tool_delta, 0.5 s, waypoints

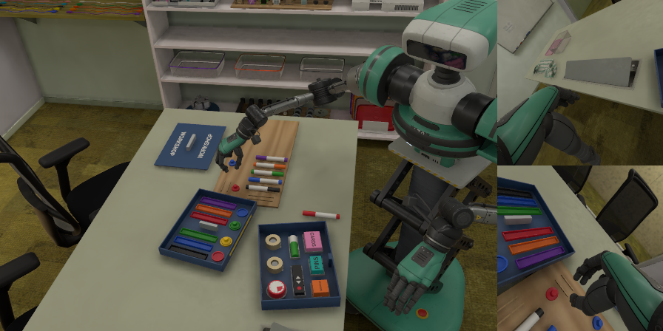R -130 1093 1343, 0 100 0, -99 0 -15, 23, tips 15 28 124, 24 66 125, 6 66 125, -10 40 66, -22 39 60. L 307 951 685, -1 100 0, 79 1 62, 96, tips 15 12 123, 21 -106 124, 4 -106 125, -13 -107 122, -28 -104 102. Base. Camera 1196, -4 63 78, 100 6 0

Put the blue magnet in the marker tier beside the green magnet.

R367488514500500500499t500500500i500500500m500500500r500500500l500500500 L500500500500500500500 B500500500
